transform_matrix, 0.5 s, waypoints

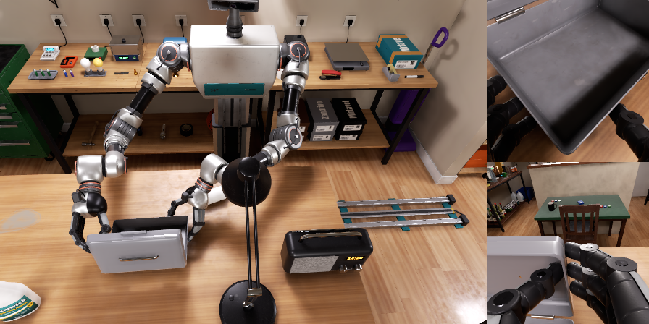R 846 -430 1314, 94 14 -31, 14 -99 -1, 0, tips 0 -13 145, 23 4 147, 0 5 147, -23 8 146. L 705 -211 1167, 55 -53 -64, -69 -72 1, 88, tips 0 52 146, 23 -69 146, 0 -54 147, -23 -41 147. Base. Camera 1278 -64 2125, -66 7 -74, 7 100 3
right matrix: 0.309 0.143 0.940 0.846 0.039 -0.990 0.138 -0.430 0.950 -0.006 -0.312 1.314; gripper: 0.000; thumb: 0.000 -0.013 0.145; index: 0.023 0.004 0.147; middle: 0.000 0.005 0.147; ring: -0.023 0.008 0.146
left matrix: 0.466 -0.694 0.548 0.705 -0.444 -0.720 -0.534 -0.211 0.765 0.005 -0.644 1.167; gripper: 0.088; thumb: 0.000 0.052 0.146; index: 0.023 -0.069 0.146; middle: 0.000 -0.054 0.147; ring: -0.023 -0.041 0.147
base: 0.000 0.000 0.000

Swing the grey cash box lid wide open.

right matrix: 0.310 0.141 0.940 0.878 0.038 -0.990 0.136 -0.432 0.950 -0.006 -0.312 1.308; thumb: 0.000 -0.004 0.142; index: 0.023 -0.001 0.145; middle: 0.000 0.000 0.145; ring: -0.023 0.004 0.145
left matrix: 0.463 -0.695 0.550 0.705 -0.446 -0.719 -0.533 -0.212 0.766 0.001 -0.643 1.167; gripper: 0.084; thumb: 0.000 0.051 0.146; index: 0.023 -0.063 0.148; middle: 0.000 -0.052 0.147; ring: -0.023 -0.040 0.147
